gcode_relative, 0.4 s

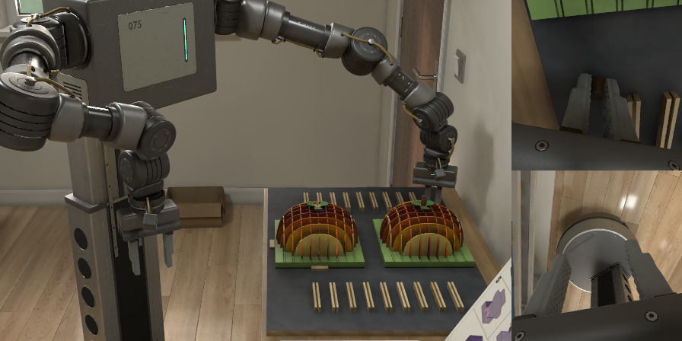R 390 -261 185, 0 0 -100, -38 -93 0, 54. L 518 600 36, 0 0 -100, -92 -40 0, 13. Base. Camera 1373 -1002 888, -63 67 -39, 73 68 -2

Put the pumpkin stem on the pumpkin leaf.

T2 G91 G1 X-12.6 Y-34.8 Z65.0 A0.0 B0.0 C0.0 S0.1
